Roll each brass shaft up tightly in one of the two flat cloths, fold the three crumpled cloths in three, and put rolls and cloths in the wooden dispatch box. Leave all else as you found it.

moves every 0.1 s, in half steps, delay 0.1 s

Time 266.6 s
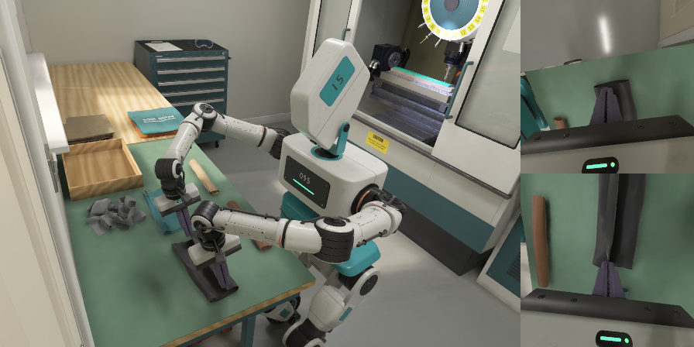C531 R455699478520597511415523452003e458621543 L489699427519598511415522452002e549626397

R484516491502500497500 L487516490502500497500
R487516490 L489518492502500497500
R489516494501500498500 L492514494
R494512498e501500488 L494510498
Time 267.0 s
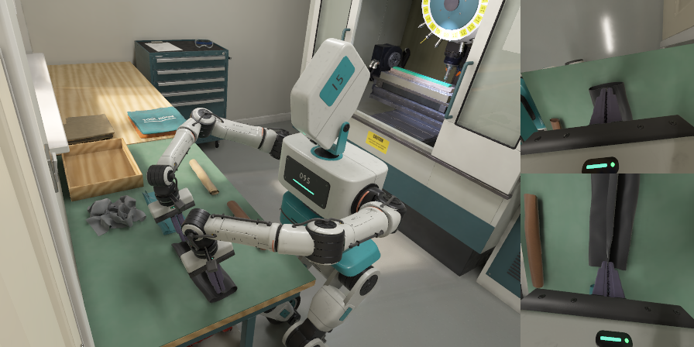C531 R452702476522597513416525452003e457624539 L486703425522597513416525452002e545630400

R498508499 L496508499500500500500
R498502499500500500500
hold
R500500500
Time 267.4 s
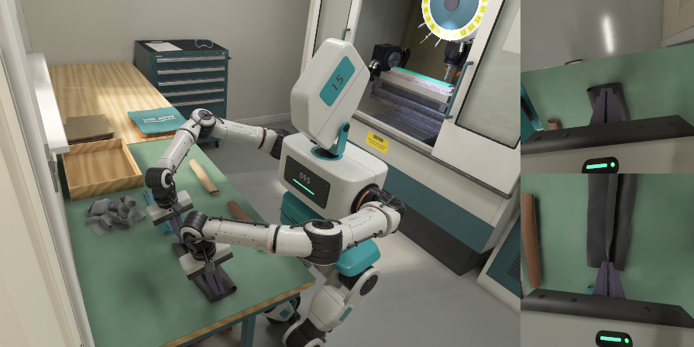C531 R452703475522597513416526452003e458624537 L486704425522597513416525452002e544631401

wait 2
R498500499500500500510 L497500498501500498511
R495500496500500500522 L494500495500500500522
R494498495498500503500 L492498497498500503500
R491494496496500505535 L491494496496500505535
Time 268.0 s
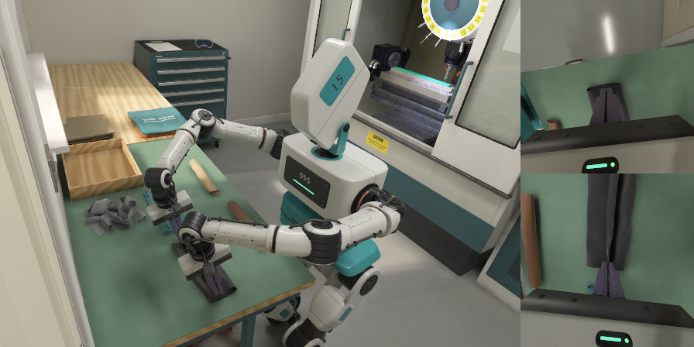C531 R451704475522597513416526452003e458624537 L485704424522597513416526452002e544631401

R491492496495500506500 L492492494495500506500
R489492494497500508516 L490492493497500508520
R492492494497500508500 L489492494497500508500
R492494494495500506500 L491492496497500508500
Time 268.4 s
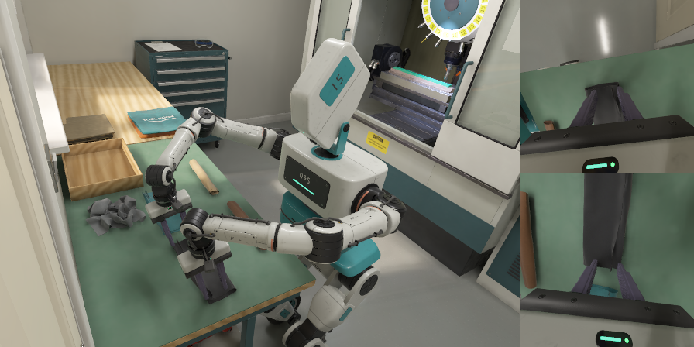C531 R449702474518598510415520451050e458623538 L483703423518598510415520451049e545630401

R489494494495500506500 L491492496495500506500
R491494496497500508500 L491494496496500505500
R495496496 L494496498498500503500
L498498499
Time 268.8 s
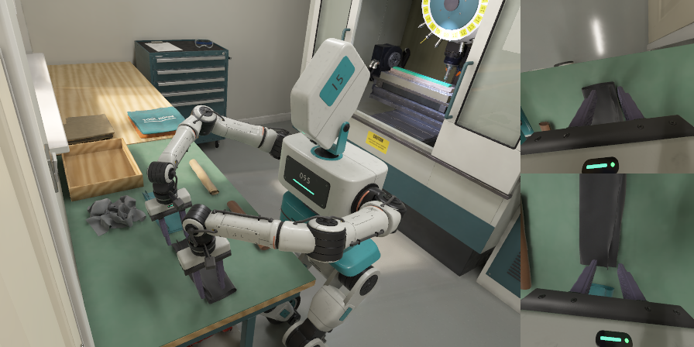C531 R447701473512599507414514451050e458621540 L481701422513599507414515451049e545628400

hold
hold
R500496500 L500496500
R500492500499500502500 L500492500500500503500
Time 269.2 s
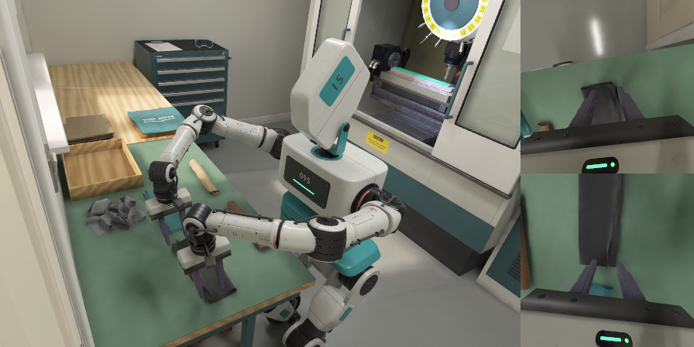C531 R447700473512599507414514451050e458621539 L481701422512599507414514451049e546628400

R500482497496500505500 L500482500498500506500
R501474496495500506500 L500474497495500506500e512476497
R500466490496500509500 L496468495496500509500e516472495
R501462483494500511500 L494466491496500512500
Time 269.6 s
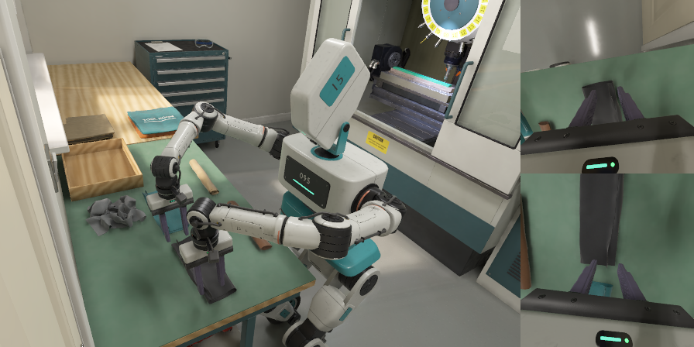C531 R447696472508600504414509450050e459619541 L481696422508600504414509450049e547625399

R504464468492498511500 L497466478496498512500
R506470456491498508497 L500470467496498512500
R508474450492500507500 L499476462499498512500
R509478449492500507500 L500482460502500511497
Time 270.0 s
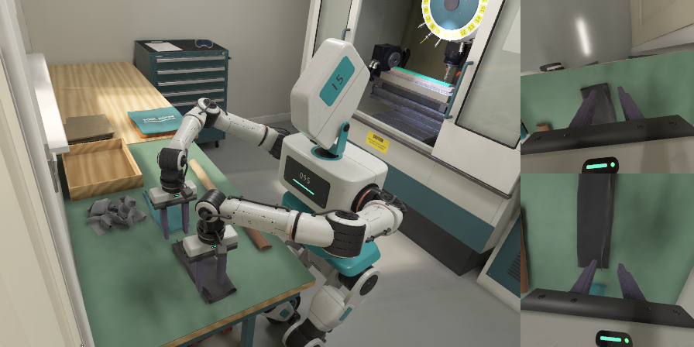C531 R448688464500600499414500449050e461615539 L480689416498600501414499449049e553620396

R508484453494498505500 L502486461501500508500
R508488460495498504500 L503490467500498507500
R506494472496498505500 L500494477501498506500
R503496482498500503500 L500496487
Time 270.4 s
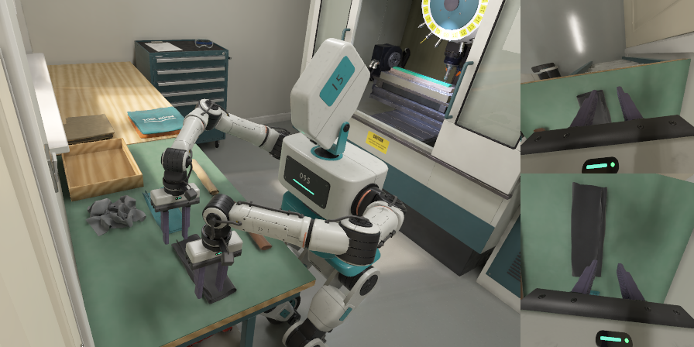C531 R450685454497600494414494449047e463614533 L480686408491600502415494448046e559620391

L499498494
hold
R500502500 L500500500
hold
B499500500
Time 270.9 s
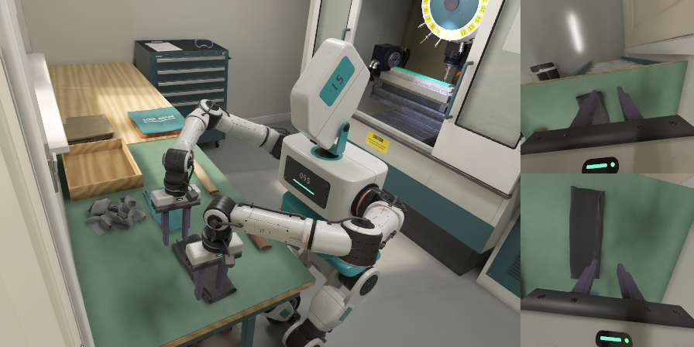C531 R450685453496600494414493449047e463613531 L480686407491600502415493448046e560620390

B495500500
B489500500
B488500500
B494500501
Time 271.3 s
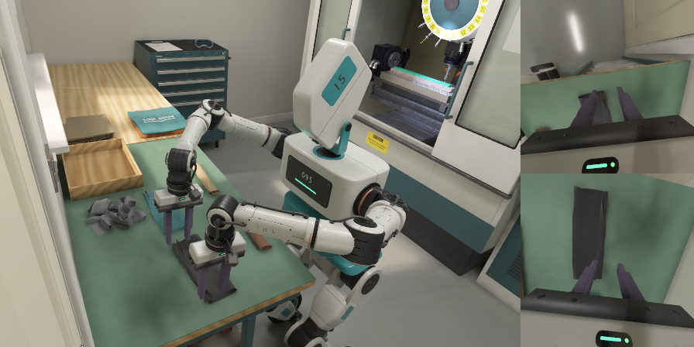C531 R452685455496600494414493449047e465613533 L483686409491600502415493448046e562620392

B499500505
B499500512
B497500519
B496500526
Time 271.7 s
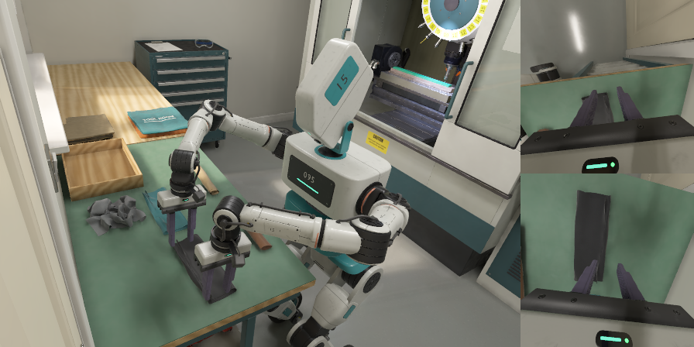C531 R455685452496600494416493447047e466613532 L486686407491600502416493446046e566620393

R501500498 L501500498 B495500533
R500500497 B494500539
B493500545
B492499550
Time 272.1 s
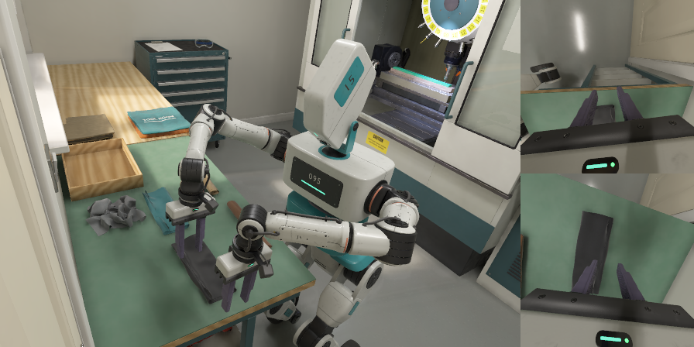C531 R464685440497600493422493438047e466613522 L500686399491600501422493437046e579620393

R501500499 B491499556
B490499561
L502500499 B489500565
B488500569
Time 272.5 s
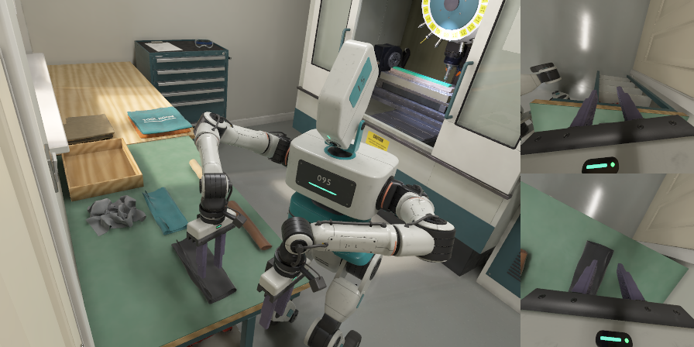C531 R482685423498600493434493425047e469613504 L525686389490600500435493424046e602620397

B488499573
B488499575
R500500500 L501500502 B488499577
B487499580
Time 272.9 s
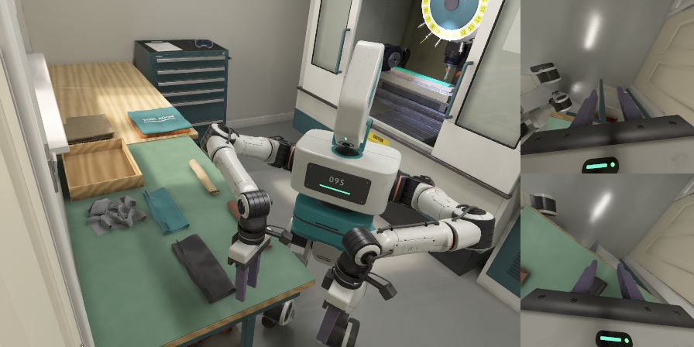C531 R508685407499600493453493412047e477613483 L558686384491600497454493412046e631620409

B487499581
B487499582
B487499582
B487499581
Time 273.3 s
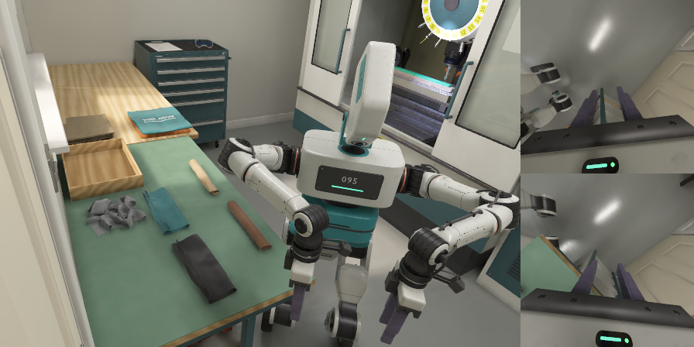C531 R541685396501600493477493403047e492613463 L595686386492600495478493403046e660620429

B487499579
B487499577
B488499575
B488499573
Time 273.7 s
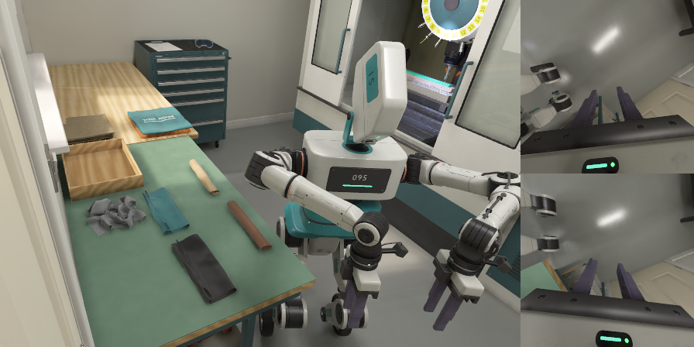C531 R574685394503600493502493400047e511613446 L629686398493600493502493400046e682620456

B489499569
B490500565
B491500560
B491500555
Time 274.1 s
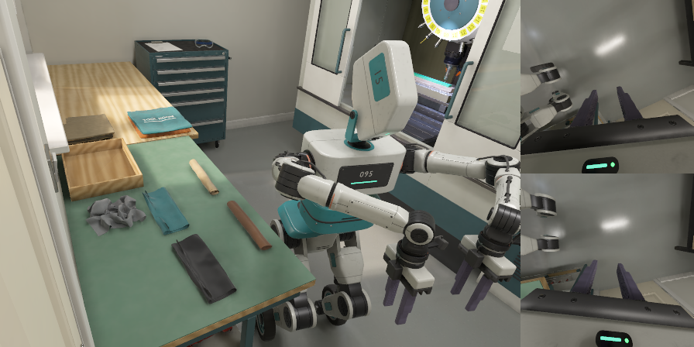C531 R603685399504600494523493403047e530613436 L656686414495600492523493403046e695620482

R498500499 B491499550
L498500499 B492499545
B494500539
B495500532
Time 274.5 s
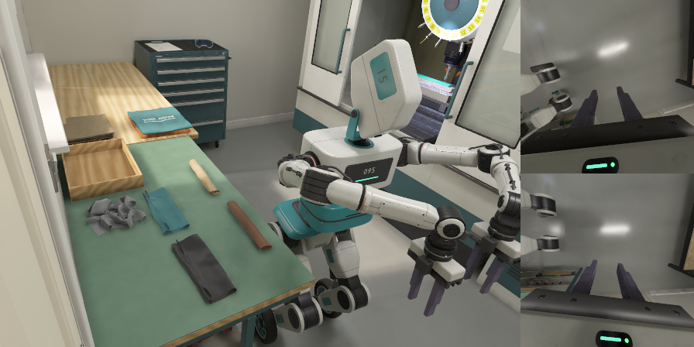C531 R622685406505600495537493407047e545613432 L672686429496600491538493408046e701621503

B496500525
L498500499 B497500518
R498500499 B498500512
L499500497
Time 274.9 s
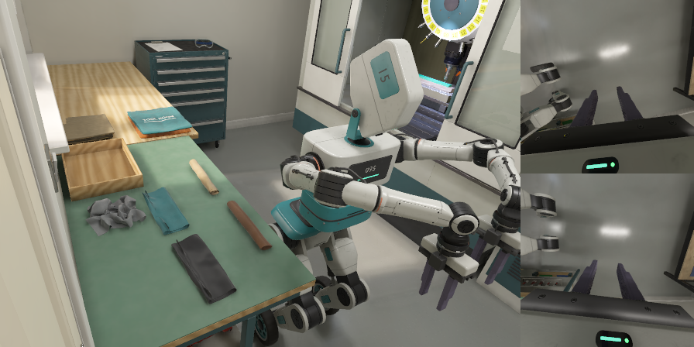C531 R631685410506600495544493410047e553613430 L679686437497600491544493411046e702621514

R498500499 B496500501
B487500499
B477500500
L498498503498500499500 B467500500
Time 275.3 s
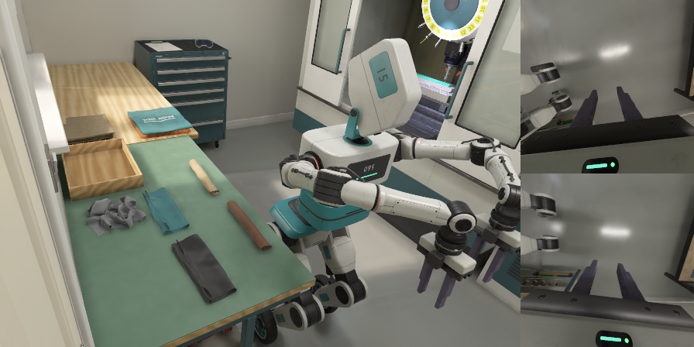C531 R629685413506600495544493410047e552613432 L677686440497600491544494411046e701621517

L499498502 B458500500
B450500500
B445500500
B440500499
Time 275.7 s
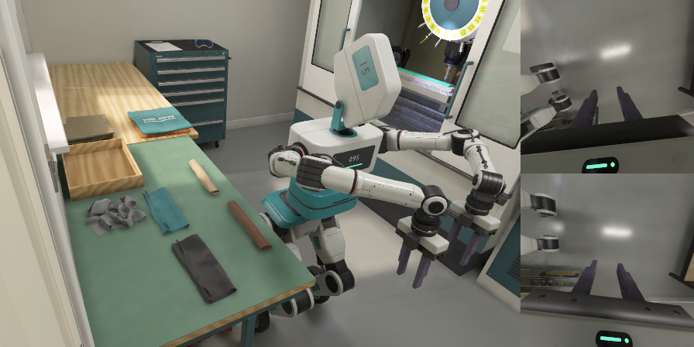C531 R619685431506600495544493410047e543613448 L667686457497600491544493411046e692620533

B437500499
B434500500
B434500500
B435500500
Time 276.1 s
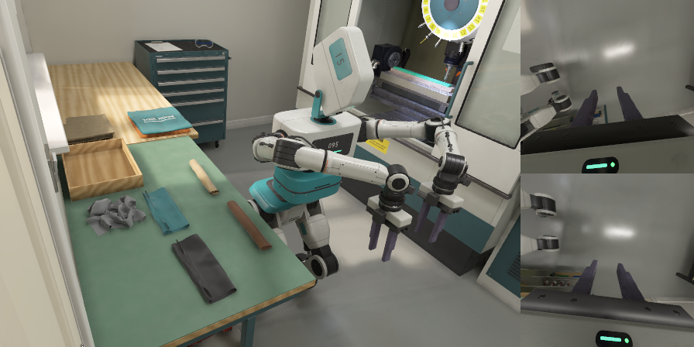C531 R604685456506600495544493410047e529613472 L652686482497600491544493411046e678620557

B438500499
B442500499
B448500500
B455500500
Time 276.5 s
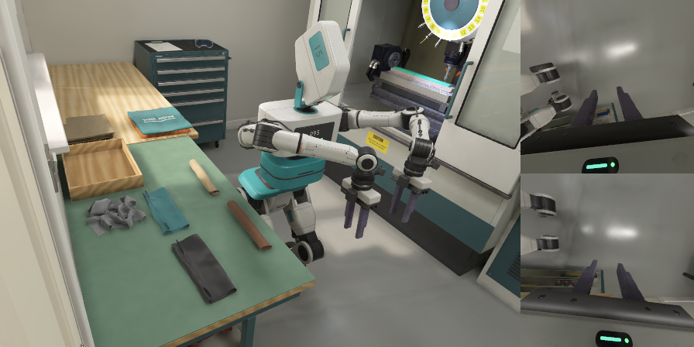C531 R590684479506600495544493410047e514613497 L638686506497600490544493411046e663620581

B462500500
B471500500
B481500500
B491500500
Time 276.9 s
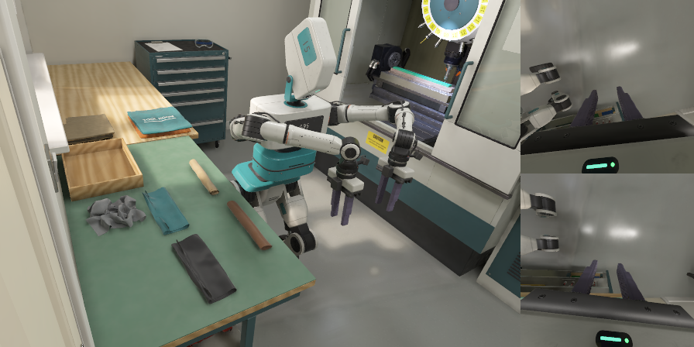C531 R582684493506600495544493410047e506613512 L630685519497599490544493411046e655620596

B498500498
B501500493
B502500486
B502500479
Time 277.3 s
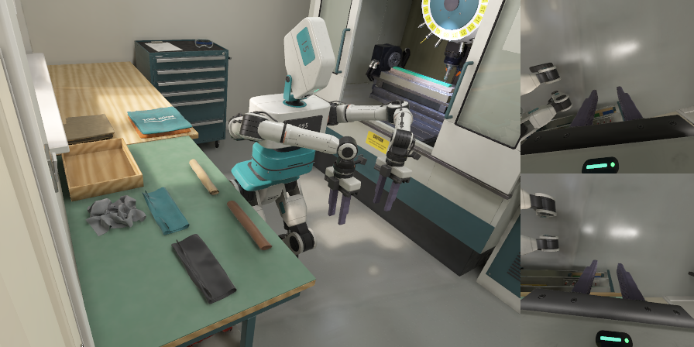C531 R580685493506600495542493410047e503613514 L629686518497600491543493410046e653620597

R498500499 L498500499 B503500472
B503500466
B504500460
L498500499 B505500454
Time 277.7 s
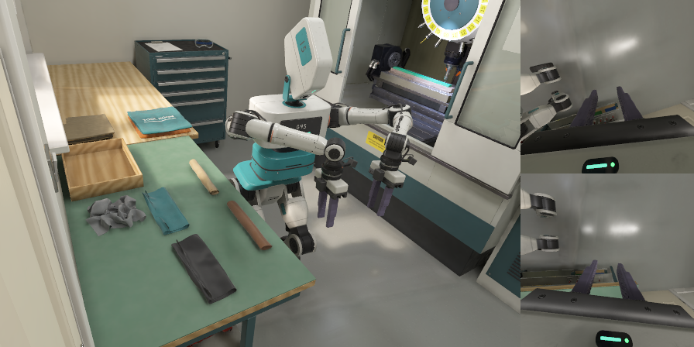C531 R568685488505600494534493406047e495613516 L619686509496600491534493406046e651620586

B506500448
R498500499 B507499443
R497500501 B507499439
B507500434
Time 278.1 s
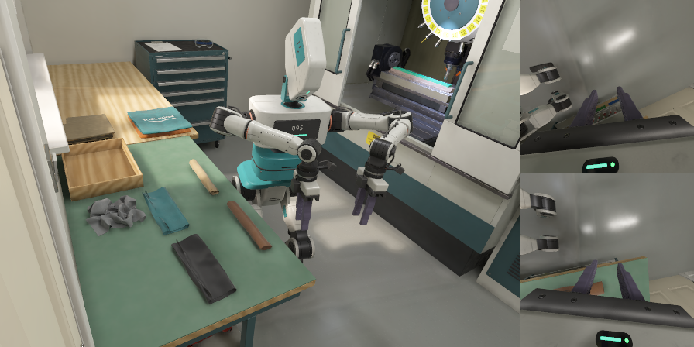C531 R546685482504600494517493402047e479613521 L599686494495600492518493402046e644620566

B508500430
B509499427
L498500500 B509499424
R498500500 L498500500500502500500 B509499422
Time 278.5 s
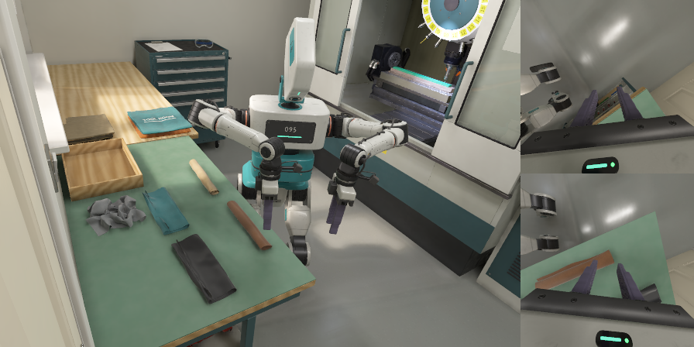C531 R515685480503600493495493400047e460613533 L571686480493600493496493400046e631620541

B509500420
B509500419
B509499418
B510499418
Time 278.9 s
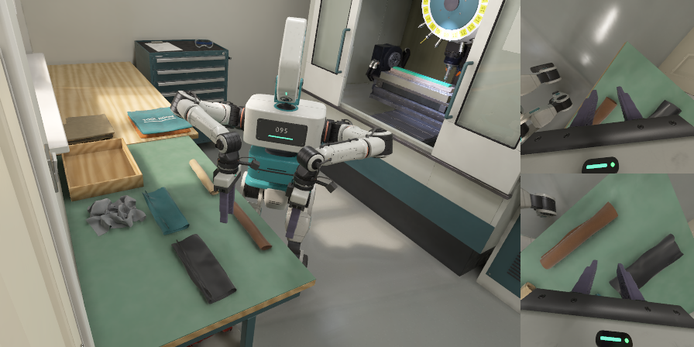C531 R482685487501600492471493405047e441613552 L535686473492600496470493405046e609621517

B510499419
L500500500 B509499421
Le503492503 B509499422
B509500424
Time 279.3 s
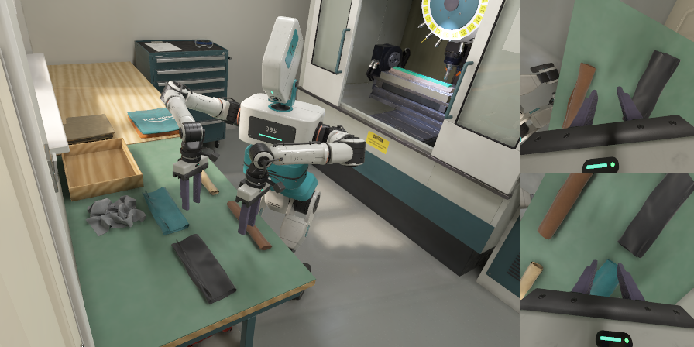C531 R451685501499600492448493415047e427613574 L499686474491600498448493415046e581621498

B508500427
B508499431
B508499434
B507500439
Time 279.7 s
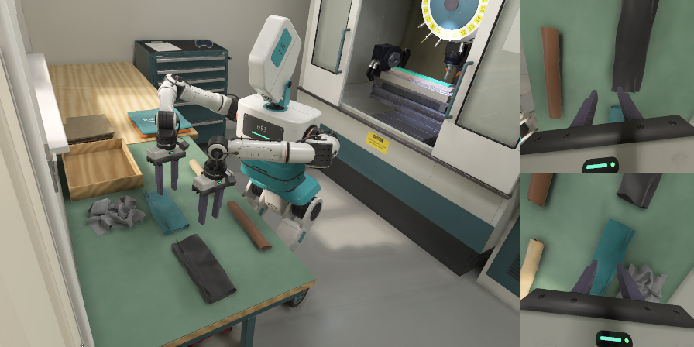C531 R427685520497600493430493429047e420613597 L468686483490600500430493429046e552620488

R502500499 L502500499 B506500444
B506500449
B505500454
B505500460
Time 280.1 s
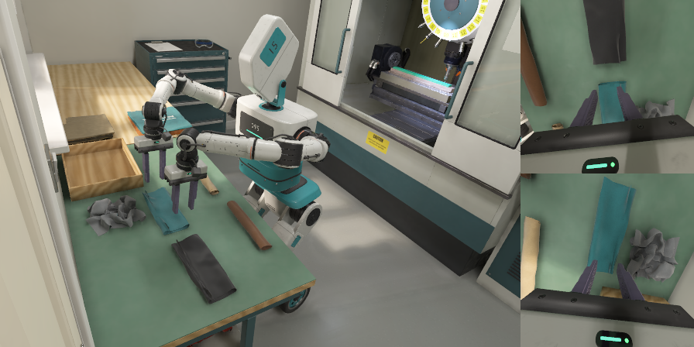C531 R412685538496600493419493442047e419613616 L446686495491600501419493442046e529620485

B504500467
L501500498 B503500473
R501500498 B502500479
B502500486
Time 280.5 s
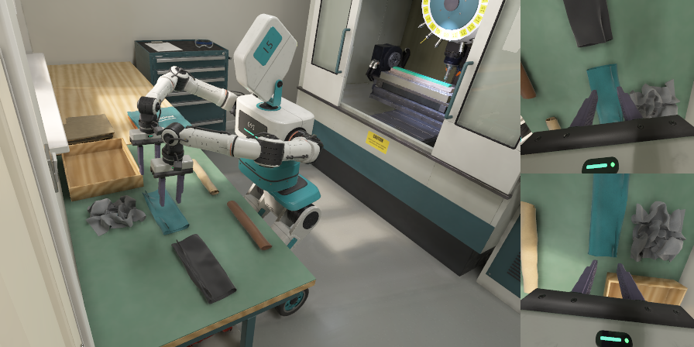C531 R405685549496600494414493450047e419613627 L435686503491600502414493450046e515620485

R501500498 L501500498 B501500494
L501500498502498501500 B505500499
B516500500
L498502499500500500500 B527500500
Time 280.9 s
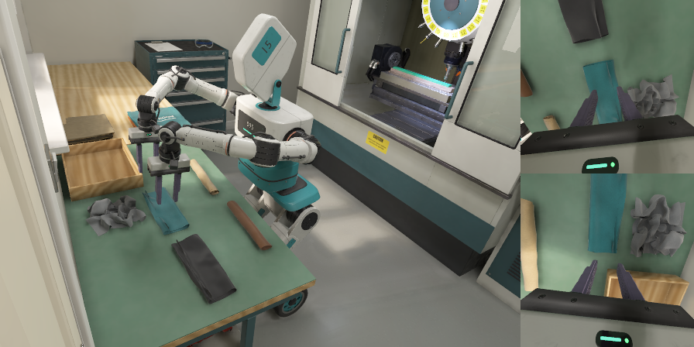C531 R403684550495600494413493452047e419613629 L432685503490599503413493451046e512620484

B528500500
B518500500
hold
hold
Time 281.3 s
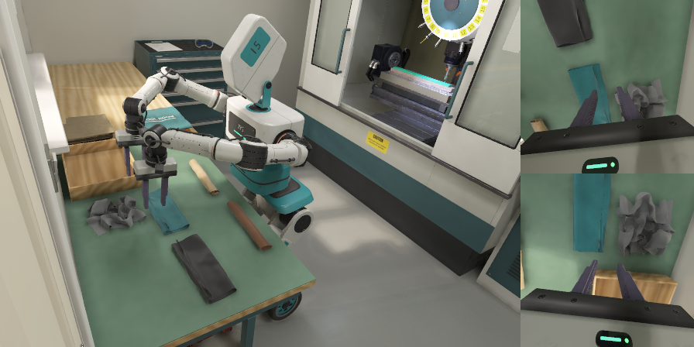C531 R394685544496600494413493452047e410613623 L423686497491600503413493451046e503620479

hold
hold
hold
hold
L500500500500496500500
